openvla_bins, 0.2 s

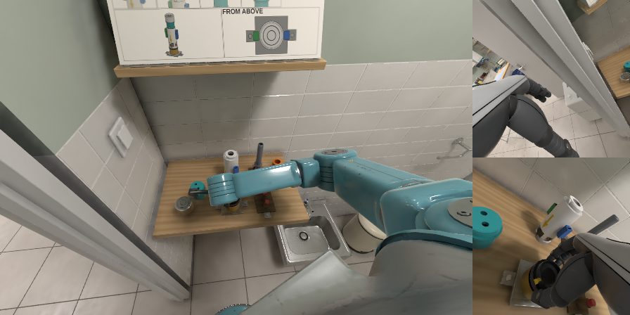R -19 140 632, -2 71 71, 31 -67 68, 54, tips 16 12 124, 22 80 126, 4 81 125. L -366 80 55, 0 70 71, 47 63 -62, 96, tips 15 12 123, 21 -106 124, 4 -106 125. Base. Head -28 45. Camera 604, 0 -70 -71

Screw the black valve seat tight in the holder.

125 128 128 128 127 132 102 129 127 128 128 128 128 128 128 128 128 128 128 128 128 128 255 128 128 128 128 128 128 128 128 128 128 128 128 128 128
